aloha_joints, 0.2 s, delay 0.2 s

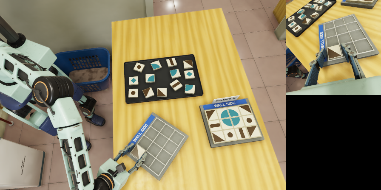R joints 3 84 -53 59 99 100 42, 645 -73 45, 15 75 -64, 98 -20 0, 55. Torso joints 424. Base. Camera 794 -154 880, -26 36 -90, 90 43 -9
[0.052, 1.457, -0.927, 1.033, 1.721, 1.741, 0.737, 0.40, 0.424, 0.000, 0.000, 0.000]

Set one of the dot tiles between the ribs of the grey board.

[0.027, 1.430, -0.931, 1.087, 1.717, 1.737, 0.728, 0.40, 0.424, 0.000, 0.000, 0.000]
